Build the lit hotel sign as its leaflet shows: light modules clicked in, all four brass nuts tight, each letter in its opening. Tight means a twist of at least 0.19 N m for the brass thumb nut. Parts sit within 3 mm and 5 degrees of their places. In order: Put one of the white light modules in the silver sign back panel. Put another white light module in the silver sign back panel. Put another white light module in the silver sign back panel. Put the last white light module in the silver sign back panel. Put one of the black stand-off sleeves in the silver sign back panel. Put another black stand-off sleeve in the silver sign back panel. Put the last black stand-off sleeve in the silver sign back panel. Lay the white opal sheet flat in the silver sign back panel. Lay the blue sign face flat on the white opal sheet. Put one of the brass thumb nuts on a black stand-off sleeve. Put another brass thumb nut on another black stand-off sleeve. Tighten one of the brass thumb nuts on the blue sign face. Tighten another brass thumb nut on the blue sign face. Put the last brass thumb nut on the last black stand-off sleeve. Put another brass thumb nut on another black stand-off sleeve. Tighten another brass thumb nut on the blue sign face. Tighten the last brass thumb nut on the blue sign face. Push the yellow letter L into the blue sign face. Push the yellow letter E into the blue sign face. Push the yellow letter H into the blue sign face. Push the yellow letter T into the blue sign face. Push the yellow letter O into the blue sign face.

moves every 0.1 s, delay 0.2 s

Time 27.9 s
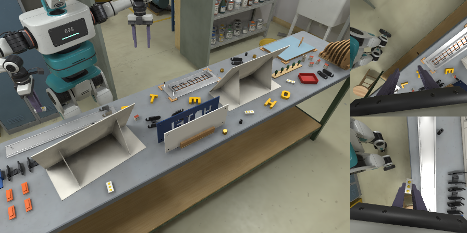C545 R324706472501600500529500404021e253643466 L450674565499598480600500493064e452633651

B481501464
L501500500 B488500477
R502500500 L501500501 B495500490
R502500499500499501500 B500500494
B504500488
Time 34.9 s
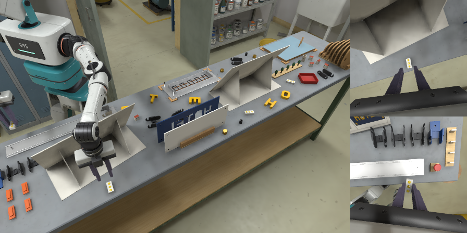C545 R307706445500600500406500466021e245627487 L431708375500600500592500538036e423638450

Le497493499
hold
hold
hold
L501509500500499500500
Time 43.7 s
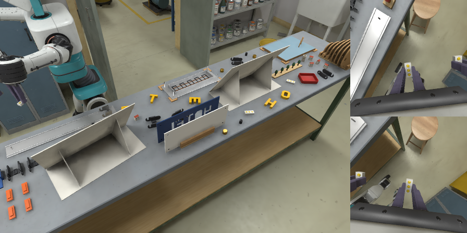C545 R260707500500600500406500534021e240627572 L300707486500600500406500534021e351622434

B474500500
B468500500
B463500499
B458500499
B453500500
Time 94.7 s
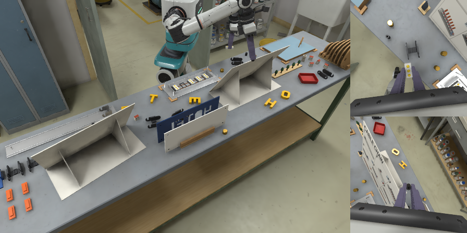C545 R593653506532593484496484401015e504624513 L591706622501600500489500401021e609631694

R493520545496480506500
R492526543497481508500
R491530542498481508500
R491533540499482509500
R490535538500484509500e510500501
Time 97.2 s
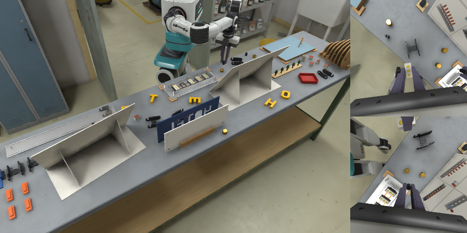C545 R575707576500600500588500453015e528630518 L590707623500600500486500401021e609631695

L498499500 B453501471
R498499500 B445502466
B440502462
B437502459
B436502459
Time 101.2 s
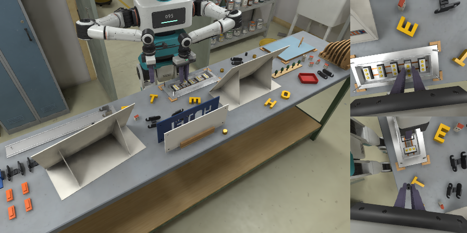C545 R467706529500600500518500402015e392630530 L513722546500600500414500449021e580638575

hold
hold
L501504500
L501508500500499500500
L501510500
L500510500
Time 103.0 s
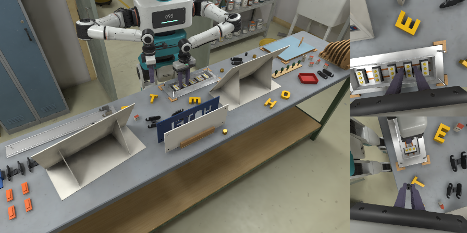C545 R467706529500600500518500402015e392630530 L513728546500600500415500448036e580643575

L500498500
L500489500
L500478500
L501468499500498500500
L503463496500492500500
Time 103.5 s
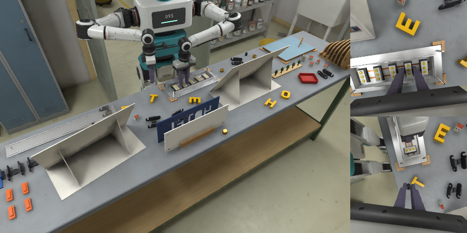C545 R467706529500600500518500402015e392630530 L513725546500600500414500448032e580642575

L509466484499479500500e503479505
L515475472498466500500
L519484467497458501500
L519490467496455501500
L519494467496454501500
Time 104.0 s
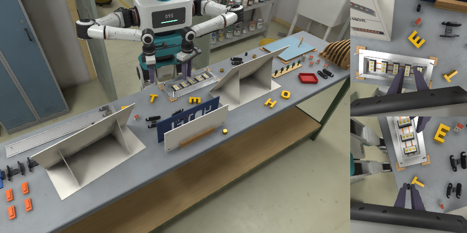C545 R467706529500600500518500402015e392630530 L517709538501600497440498420032e581632577

L518496468496454502500
L518497469496455503500
R501500501 L518498470495455503500e498496500
R508499507500497500500 L517500470495454504500
R516499514500492500500 L517500470495455504500
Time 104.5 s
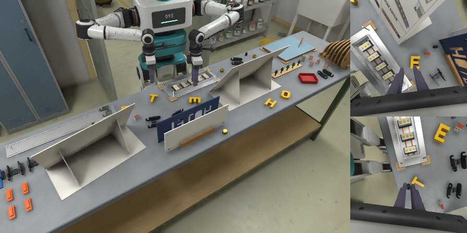C545 R467706529500600500518500402015e392630530 L528706520501600492522492403032e581631577

R524500521500486500500 L518502470495455505500
R529501525500483500500 L518503469495455505500
R529506526500482500500 L519504468495455506500
R526513523501484500500 L519506467495456506500
R516518514501489499500e520506494 L518510470495462506500
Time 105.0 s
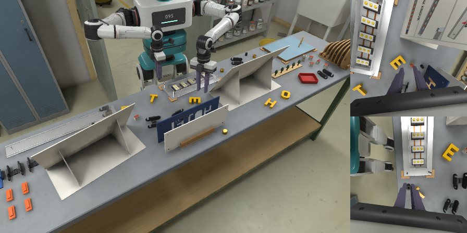C545 R478707539499600500539500408015e403629526 L537707504503599485588491454032e579632576

R506519504e507506497 L514512473495468505500
R500513501500499499500 L510513481496476504500
L506513488497484503500
R500500500 L504509495499491501500
hold
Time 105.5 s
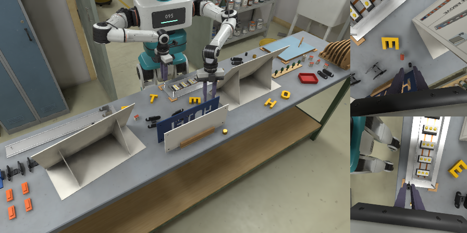C545 R483714544500600500551500414015e413631523 L545712490503598480599500514032e574637572

hold
L500500500
L500502499499500500500
R501502499 L501509498499496500500
R503505498 L502517497500491500500
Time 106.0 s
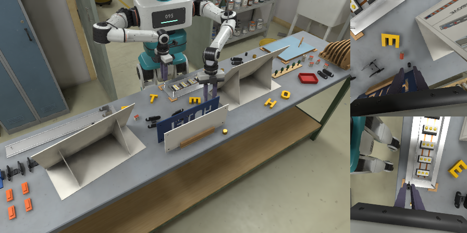C545 R484714544500600500551500414015e413631523 L546714489504598480598500519032e573638571

R502506498 L502525495501488500500
R500505499 L502528494500489500500
R500503500 L502525495499494500500
L502518496
R500501500 L501510498500500500500
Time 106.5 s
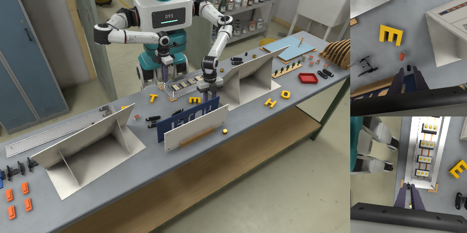C545 R484716544500600500551500414015e414633523 L547725487507598481594500535032e569644569

L500504499
hold
hold
L500500500500500500468
hold
hold
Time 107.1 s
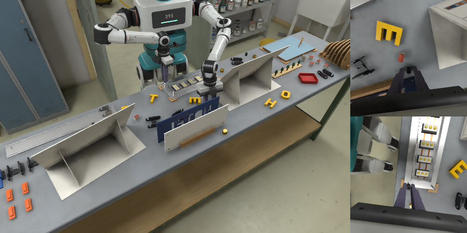C545 R484716544500600500551500414015e414633523 L547729486507598481594500535032e567647568

hold
hold
hold
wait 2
R500508500
R500515500
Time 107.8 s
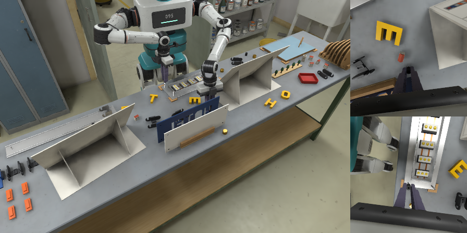C545 R484716544500600500551500414015e414633523 L547729486507598481594500535014e567647568

R499522500 L501501499
R498524499
R500516499
R501515499500500500514 L500501500
R501511499500500501510
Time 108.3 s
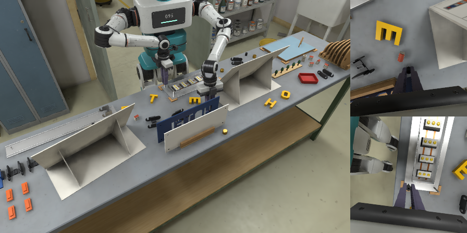C545 R484722544501600500551500414014e414636522 L547729486507598481594500535014e567647568

hold
hold
hold
hold
hold
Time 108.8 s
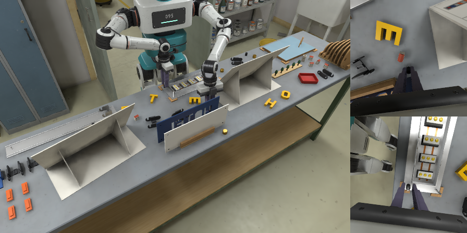C545 R484726544500600500551500414024e415638522 L547729486507598481594500535014e567647568

hold
L500499500
L499489502
R500498500 L498477504
R500488501 L495466507500502500500
R499478500 L490461511501506500500
R494469494500503500500 L476464519502514500500
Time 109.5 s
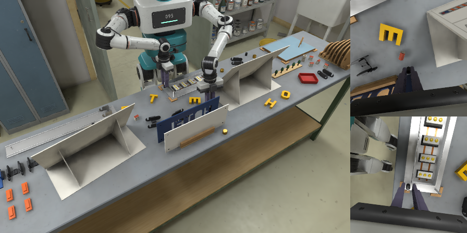C545 R484725544500600500551500414024e415638522 L547723488507598480594500535014e569644569

R487466488500507500505 L462471526502522500500e506477506
R474473476500512500500e464485512 L455479530502527500500
R462482466500517500500 L452486531502529501500
R456489461500521500500 L451491532502531501500
R455493460500524501500 L451494532501531501500
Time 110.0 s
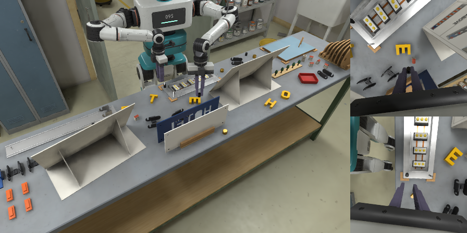C545 R476710536500600500539500408029e405630525 L529707500501598481600499500014e573632573

R456494460500525501500 L451499532500530501500
R456496460500526501500 L453503531499528501500
R456498461500527501500 L459510527499523501500
R457498461500527501500e478503516 L468516521499517501500
R457499460499528501500e483501514 L482521512500510501500
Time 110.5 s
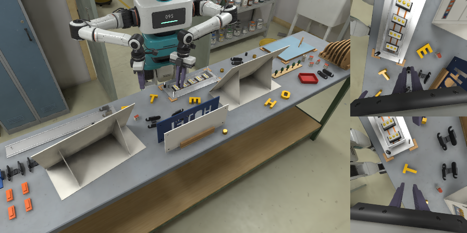C545 R452706514501600501493501400029e382634536 L503705517490598483585500447014e572631572

R457500460499528501500 L493521505500504501500
R457501461499527501500 L499513500
R457501461499527501500 L500504500500500500500
R456502461499527501500
R456503460500526501500
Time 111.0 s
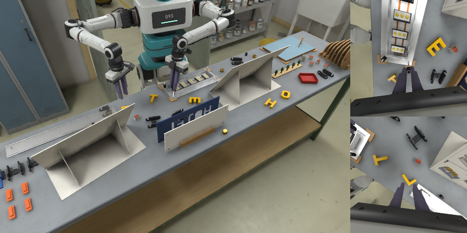C545 R428706493501600501445501417029e373636543 L497714521487598484578500437014e569635570

R457505459500524501500
R458507460499522501500e509499492
R461509464498519501500
R467510469498516501500
R476513476499511501500
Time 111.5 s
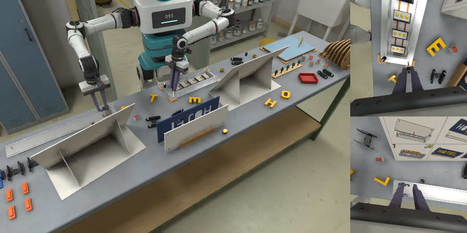C545 R404708472501600501413501450029e374637541 L497714521487598484578500437014e569635570

R485514484499507501500
R493510492
R499503497499501500500 L500500500
hold
hold
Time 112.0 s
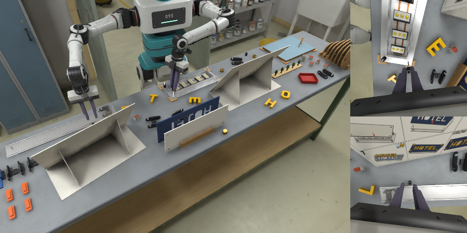C545 R395714463500600500407500464029e380640536 L497714521487598484577500437014e569635570

hold
hold
R497508500 L501503500
R495517501 L501506500
R494524501 L500507499
R495526501 L500507500
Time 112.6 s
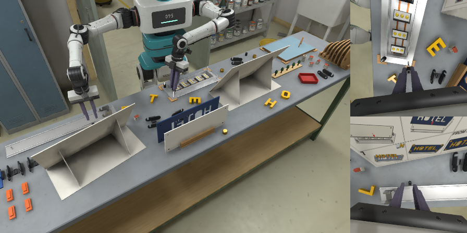C545 R395715463500600500406500465029e380640536 L497714521487598484577500437014e569635570

R497523501 L500507500
R500518500 L500506500
R500510500 L500503500
R500504500
hold
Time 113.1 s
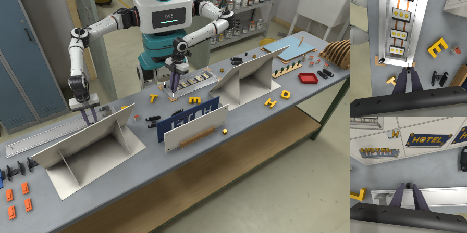C545 R392727463500600500406500465029e380645536 L497718521487598484578500437014e569637570

hold
R500500500500500500471
hold
hold
hold
hold
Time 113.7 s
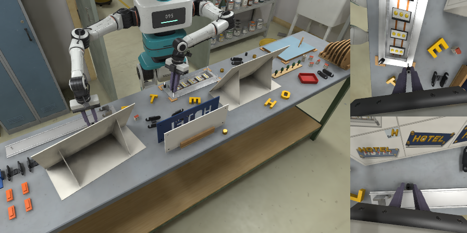C545 R392728464500600500406500465026e380645536 L497718521487598484578500437014e569637570

hold
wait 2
L500507500
L500514500
L500517500
R500498500 L500516500
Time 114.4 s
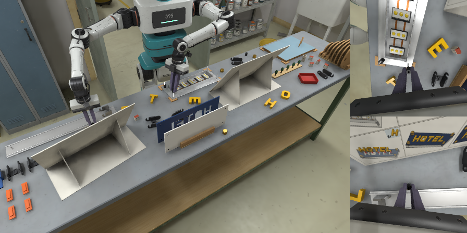C545 R392728464500600500406500465014e380645536 L497719521487598484578500437014e569638570

R500490500 L499513500
R500479500 L500510500500500500514
R504469502500498500500 L500505500500500500510
R511464506500496500500
R527470515501491500500e494484507
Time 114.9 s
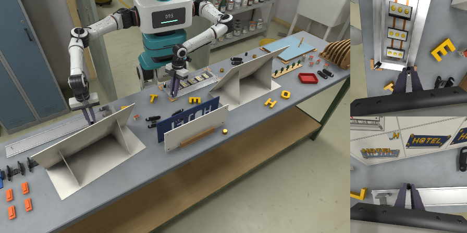C545 R392724463500600500406500465014e379643536 L497727521487598484578500437014e569642569

R543479523501487500500e494488507
R550487528501484500500e497493503
R551491529501482500500 L500498500
R552494528501481500500 L500489500
R552495528501480499500 L501478500
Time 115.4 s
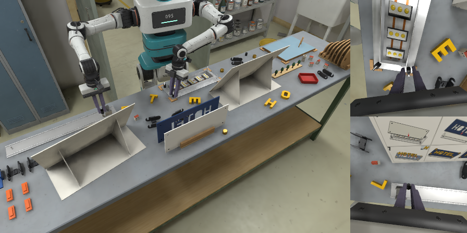C545 R409710473500600500415499448014e376637540 L497727521487598484577500437024e568643569

R552497529501479499500 L503467501
R552498529501478499500 L507461502501498500506
R551498528501478499500e518493488 L526466508503494499500
R551498528501478499500e521491487 L546476513504491499500e532482520
R552498528500478500500 L557485516505489499500
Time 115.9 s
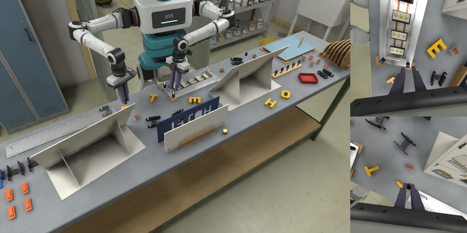C545 R437707488500600500441500419014e380635537 L498714522487598484578500438024e571636571

R552499529500478500500 L559492518506488498500
R551500528500479499500 L560497518507487497500
R551499528501480499500 L560499518507486497500
R552500528501481500500e541494486 L560501518506486497500
R551500527500483499500e542493489 L559501517505487496500
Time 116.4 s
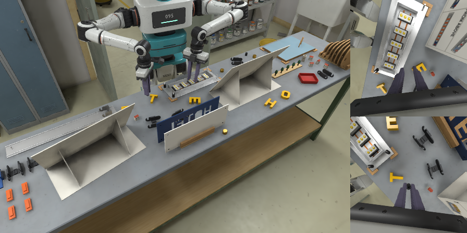C545 R465707503500600500479499402014e395632529 L527706530492599491589503455030e590630584

R546500525500485499500 L554501515505490496500
R539499522500488499500 L546501514504492497500e516499523
R531500517500492499500 L536501511503494498500e513498520
R524500513500494499500 L526501508502496499500
R513500507 L514500504501498499500
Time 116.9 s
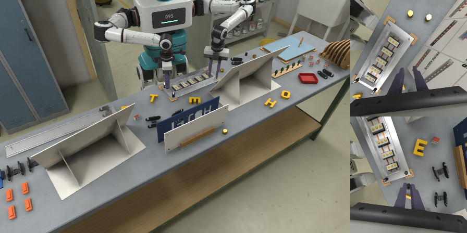C545 R491707518499600500509500400014e417629523 L557706539499600499597501476030e603630599

hold
hold
hold
B499500501
B499500506
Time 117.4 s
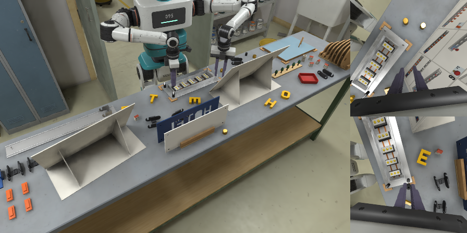C545 R497706521500600500514500401014e422629522 L564706541500600500598500479030e605630603

L500500500 B500500517
B501500529
R502500500 B500500540
L501500501 B500500550
R501500501 B500500559
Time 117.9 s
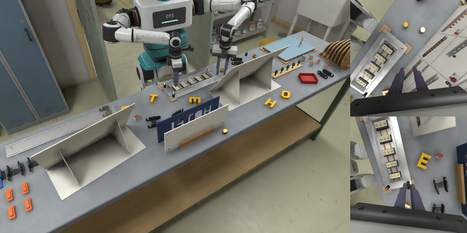C545 R502707522501600500519500402014e427629520 L568706545500600500599500484030e606630609

L501500501 B500500566
B500500572
B500500576
B500500577
B500500576
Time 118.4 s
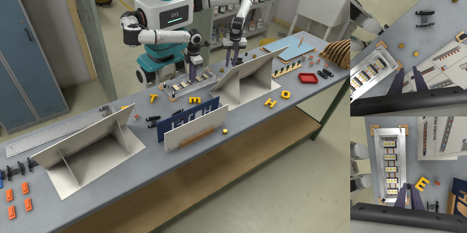C545 R527707531500600500541500409014e455629511 L586706568500600500600500507030e608630640

B500500574
B500500571
B500500565
B500500557
B500500548
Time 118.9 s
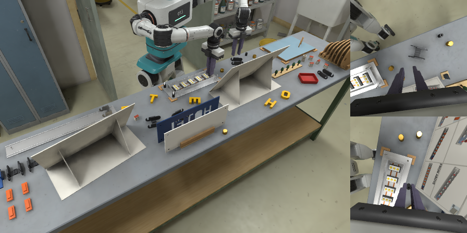C545 R553707548500600500565500424014e490629510 L599706601500600500594500535030e601630676

B500500538
L500500499 B500500527
R499500499 B500500515
L499500498
hold
